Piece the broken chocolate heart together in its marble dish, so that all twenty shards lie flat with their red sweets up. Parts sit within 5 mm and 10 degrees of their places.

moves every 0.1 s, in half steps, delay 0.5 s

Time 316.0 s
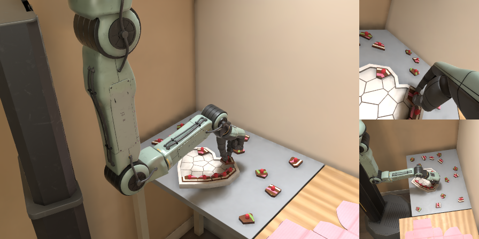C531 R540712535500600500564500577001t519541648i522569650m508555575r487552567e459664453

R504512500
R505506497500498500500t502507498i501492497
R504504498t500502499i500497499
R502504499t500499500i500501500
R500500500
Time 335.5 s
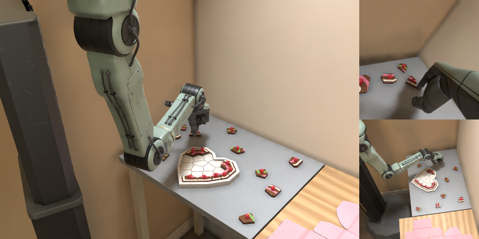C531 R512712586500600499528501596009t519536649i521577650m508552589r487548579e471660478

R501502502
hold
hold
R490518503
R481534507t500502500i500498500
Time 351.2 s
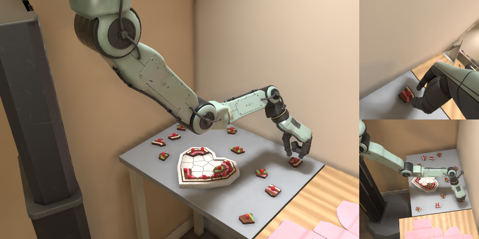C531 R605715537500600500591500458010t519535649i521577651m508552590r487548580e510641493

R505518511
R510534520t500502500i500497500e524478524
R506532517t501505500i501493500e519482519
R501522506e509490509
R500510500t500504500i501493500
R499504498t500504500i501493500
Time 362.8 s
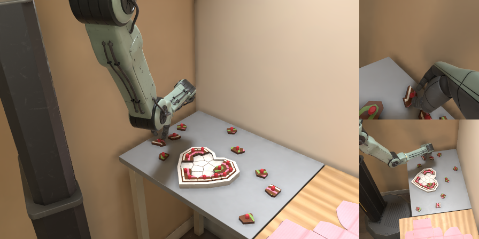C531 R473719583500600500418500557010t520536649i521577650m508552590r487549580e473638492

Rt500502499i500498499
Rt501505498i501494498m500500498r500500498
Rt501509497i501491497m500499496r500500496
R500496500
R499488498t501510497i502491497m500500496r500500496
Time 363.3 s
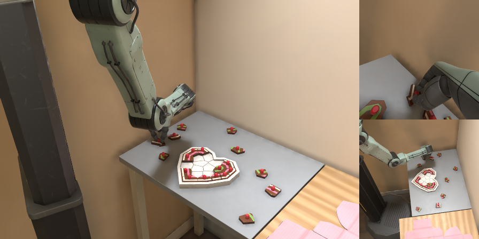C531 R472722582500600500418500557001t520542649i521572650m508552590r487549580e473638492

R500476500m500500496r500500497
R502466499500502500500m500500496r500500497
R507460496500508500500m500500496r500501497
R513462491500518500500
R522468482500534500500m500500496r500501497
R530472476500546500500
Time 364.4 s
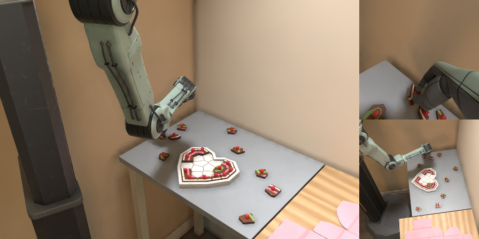C531 R476710579500600500431500572000t520543648i522571650m509552579r487550570e470643479

R535500471499554498500
R536500470499554498500
R537502472499552498500
R537502472499552498500
R535502473499554498500
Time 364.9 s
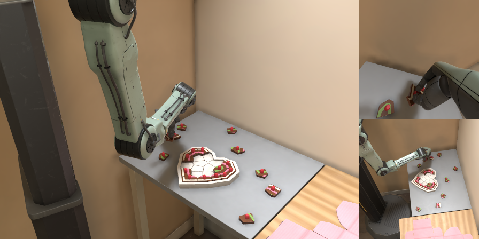C531 R486709572499600500470499595000t520543648i522571650m509553577r487551568e465646466

R535502473499554498500
R537502472499554498500
R537500472499554498500
R537500472499554498500
R537502472499554498500
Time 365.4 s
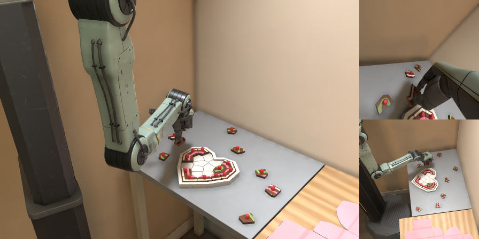C531 R496709564499600500521500598000t520543648i522571650m509554576r487551568e460647455

R537502472497554499500
R537502472497554499500
R537502472497552499500
R535502473497552499500
R535500473497554499500
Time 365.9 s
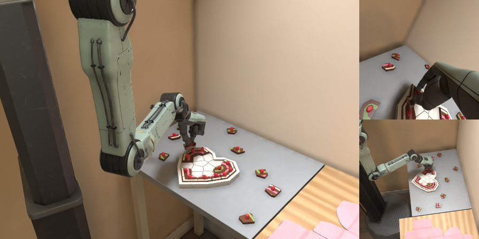C531 R507709556499600501571500571000t520543648i522571650m509554576r487551568e458647450

R537500472497554499500
R537502472497554499500
R535504475497550499500t502509497
R531508477497546499500
R524512481497536499500
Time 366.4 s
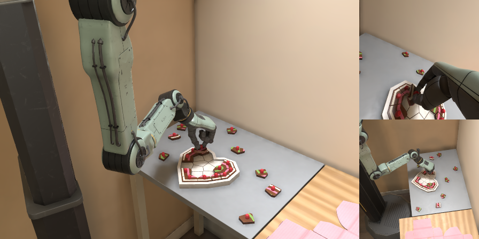C531 R516709548499600501595500532000t520543648i522571650m509554576r487551568e459647453

R516512487497524499500
R510510493498514501500
hold
R502502499
hold
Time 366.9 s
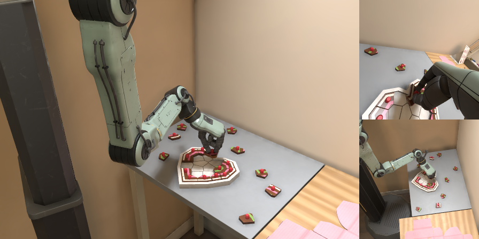C531 R527710540500600501598500480000t520543648i522571650m509554576r487551568e463646463

hold
hold
R498512501499504498500
R498522501
R500522500500502500500
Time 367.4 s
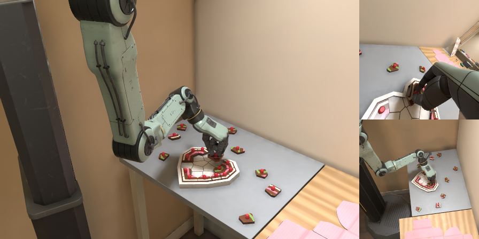C531 R529712539500600500596500472000t520543648i522571650m509554576r487551568e464646465

R499520498
R499512498
hold
hold
R505500502500498500500
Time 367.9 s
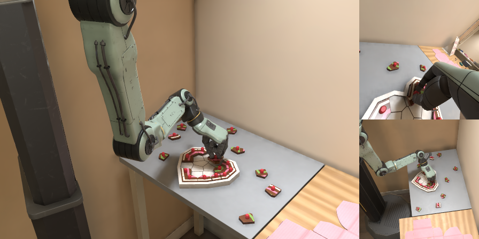C531 R528716539500600500595500470000t520543648i522571650m509554576r487551568e465646466

R507504501t501507498i500493498
R504504500500498500500t500502499i500498499
Rt500499500i500501500
hold
R500498500t500499500i500501500
Ri500501500
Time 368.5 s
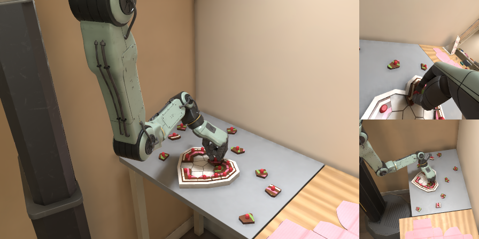C531 R529717539500600500595500470000t520543648i522571650m509554576r487551568e465646466

R500498500t500497500i500503500
Rt500496500i500503500m500500501r500499501
Rt500495500i499503500m500498505r500498506
R500496500m500500507r500497508
R500482500r500498508
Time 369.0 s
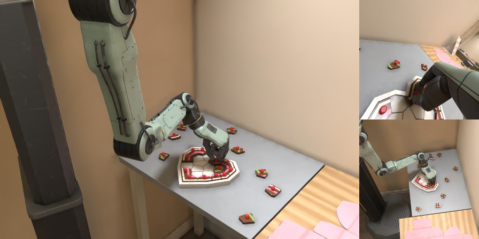C531 R529718539500600500596500471003t520541648i522572650m509554576r487551568e465646466

R502470504m499500505r500499506
R506472517500496500500r500500504
R514480536500492500500m499500503
R526490563500488500500m500500503
R535494585500484500500r500500501
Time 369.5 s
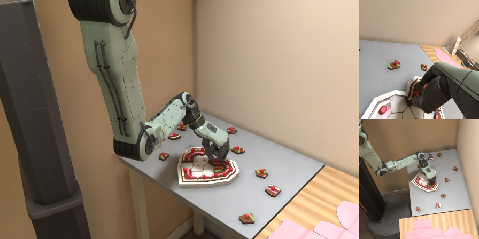C531 R529717539500600500596500471010t520536648i521576650m509553582r487549574e465646466

R540494599500482500500m500500502
R539494602500482500500m500500502
R539494602500480500500
R540494599502480499500m500499502
R537494594503482501500
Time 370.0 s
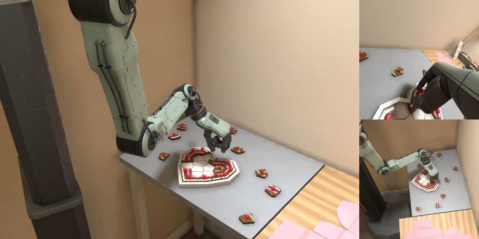C531 R532711547500600500597500476010t520536648i521577650m508553586r487548579e467645472

R532496585503484501500
R526496568502488499500
R519496546502490499500
R510498524
R504500507
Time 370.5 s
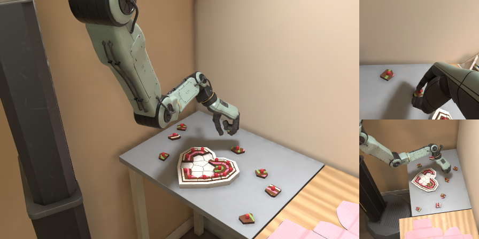C531 R545710577500600499600500496009t520536648i521576650m508553589r487548580e480633500

R501500502
hold
hold
hold
hold
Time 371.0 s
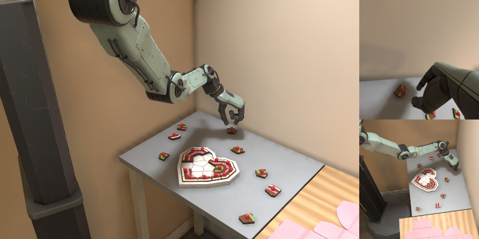C531 R550709591500600499600500505009t520536648i521576650m508552590r487548580e486625511

R500498500
Re497514495
Re496524493
Re495528491
R500498500e496528493
Re496532493
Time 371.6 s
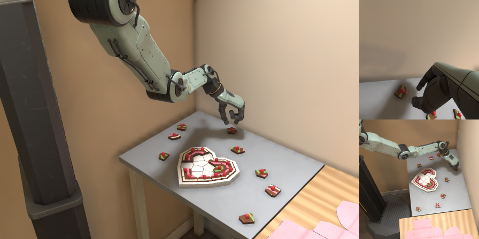C531 R550709591500600500600500505009t520536648i521576650m508552590r487548580e486625511

Re496534493
Re496538493
Re496542493
Re497544495
R500498500e498544496
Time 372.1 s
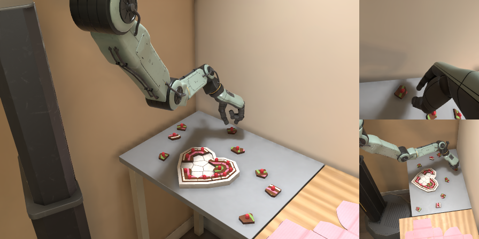C531 R550709591500600500600500505009t520536648i521576650m508552590r487548580e485633509

Re499544498
Re499542498
Re500540500
Re501540502
Re501540502
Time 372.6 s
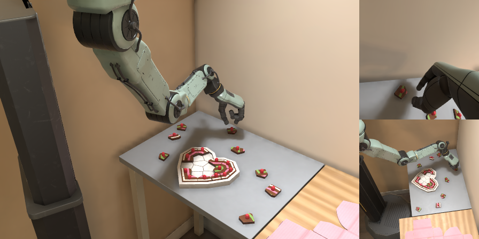C531 R550709591500600500600500505009t520536648i521576650m508552590r487548580e484642507

R500500500e502538504
Re502536504
Re502536504
Re503536505
Re503534505
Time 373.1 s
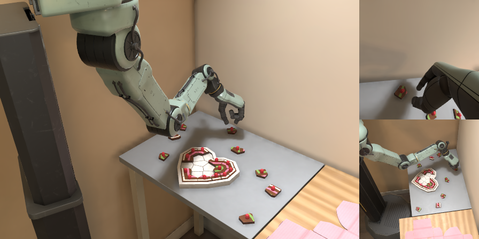C531 R550709591500600500600500505009t520536648i521576650m508552590r487548580e484656507

Re503528505
R500502500e502522504
Re502516504
Re501514502
hold
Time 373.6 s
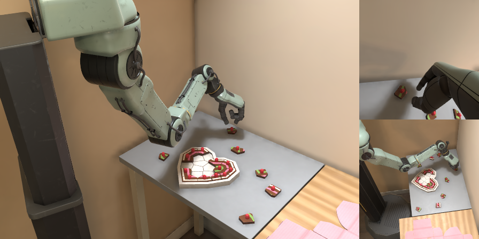C531 R550709591500600500600500505009t520536648i521576650m508552590r487548580e484666508

hold
hold
hold
R503518510500506500500
R506532520500514500500
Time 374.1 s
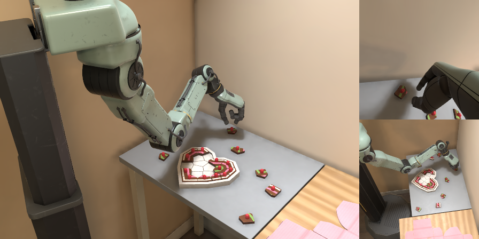C531 R550709591500600500600500505009t520536648i521576650m508552590r487548580e485671509

R508528525500516500500
R507518523500516500500
R504508516500510500500
R501504506
hold
R500500500
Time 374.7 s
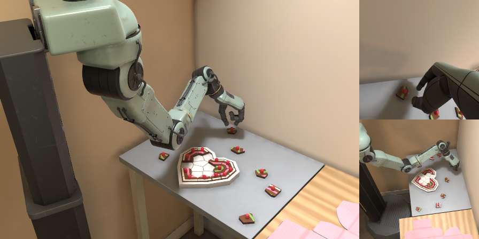C531 R551713594500600500600500498009t520536648i521576650m508552590r487548580e486667513

hold
hold
R501516511500502500500
R502532521
R502532517t499504500i500496500
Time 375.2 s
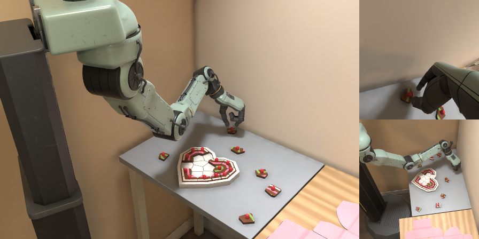C531 R552715597500600500600500492009t520536648i521576650m508552590r487548580e487664516

R501524506
R500512500502500499500i500496500
Rt500503500i500496500
Rt500503500i500496500
Rt500503500i500496500
Rt501500500i500499500
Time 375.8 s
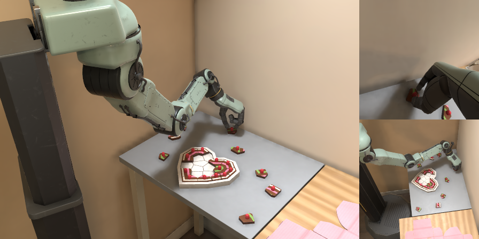C531 R552721600500600499600500491007t520538648i521575650m508552590r487548580e488661519

Rt501504499i501496499m500500498r500500499
Rt501508497i501492497m500499496r500500496
R500498500t501509497i502491497
R500490500t501510497i502490497m500500496r500500496
R500476500m500500496r500500497
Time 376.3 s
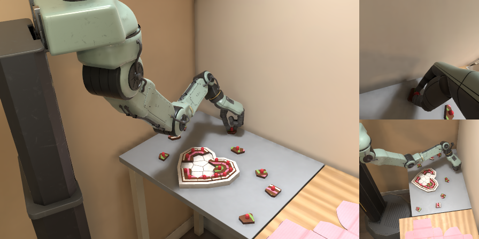C531 R552722600500600500600500491002t519540649i521571650m508552590r487548580e487662519

R501466497i501491497m500500496r500500497
R494462485m500500496r500500497
R487462466500502500500m500500496r500501497
R477468447
R471472430498502501500m500500496r500501497
R467484418498504501500
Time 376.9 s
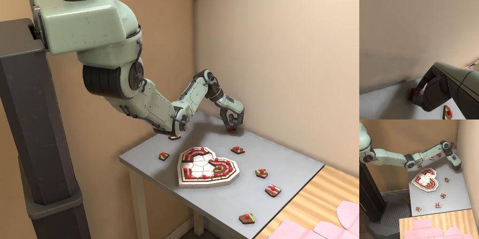C531 R552718600500600500600500491000t520542648i522569650m508552584r487548574e487662518

R464496413
R462502409498504501500m500502498r500501498
R461502407498506501500
R462502409
R462502409498504501500
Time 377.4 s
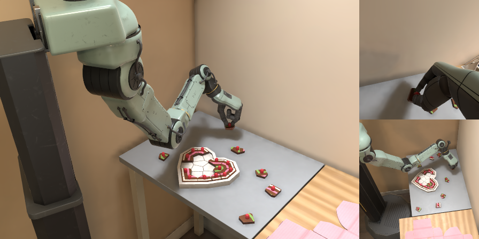C531 R547709587500600501599500490000t520541648i522569650m508552578r487550570e482673506

R462502409497504499500
R462502409497504499500r500501500
R462502409498504501500
R462502409498506501500
R464504413
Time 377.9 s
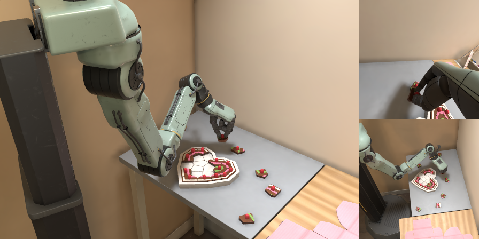C531 R536709562500600501599500486001t520541648i522569650m508554576r487551568e473684485

R466508421496504502500
R472510438
R482512455498502501500
R489512474
R496508488
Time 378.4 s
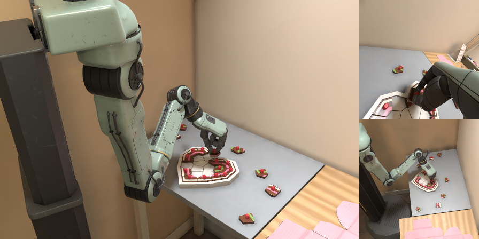C531 R527709539501600501598499482001t520541648i522569650m508554576r487551567e466689468

R498504496
hold
hold
R501510502500506500500
R501522502500510500500
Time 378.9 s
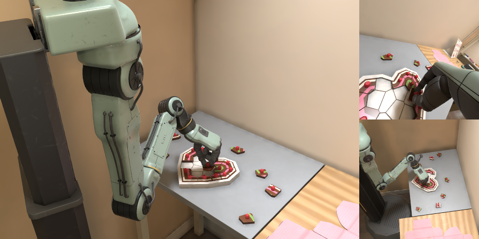C531 R520712524501600500598499480001t520541648i522569650m508554576r487551568e459691453

R500524500
R500522500
R501514497
R503506496501498502500t501507498i501494498
R504504498t500502499i500498499
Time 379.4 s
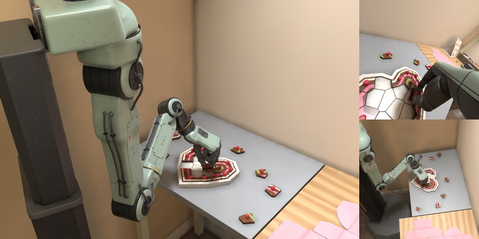C531 R520714524500600500597500477001t520541648i522569650m508554576r487551568e460691454

Rt500499500i500501500
R500500500
R500496500t500499500i500501500
Rt500499500i500501500
R500498500t500497500i499503500
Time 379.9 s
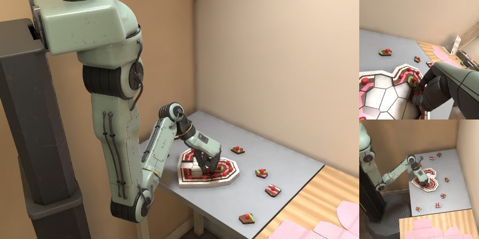C531 R520718524500600500597500476001t520541648i522569650m508554576r487551568e459691452

Rt500497500i499504500
Ri499504500m500500502r500498505
R500496500m500498508r500499506
R500482500i500502500m500499506r500499506
R504470498t500499500m500499509r500499507
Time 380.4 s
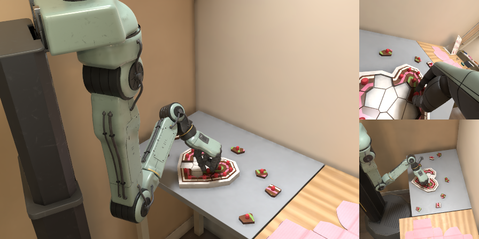C531 R521718523500600500597500477004t519539648i522571650m508554576r487551568e459691452

R514472493m500500506
R530482484m500500506r500499505
R554492474
R575498466m500500502
R584500461499502498500
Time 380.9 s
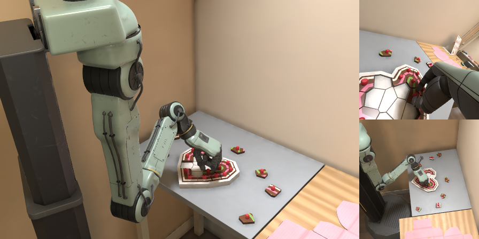C531 R521716523500600500597500477008t519537648i521576650m508552582r487550573e459691453

R587500460
R586500458
R586500458499502498500
R587500460
R587502460501502497500
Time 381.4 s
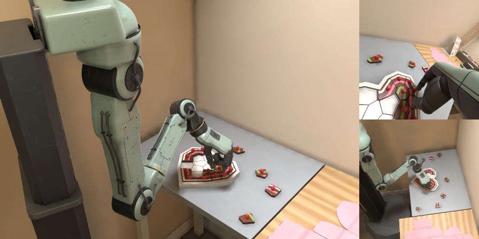C531 R532712518499600500597501477009t519536648i521577650m508552589r487549580e460691455

R584506461
R574510464499502498500
R556512473
R540512482
R522510491
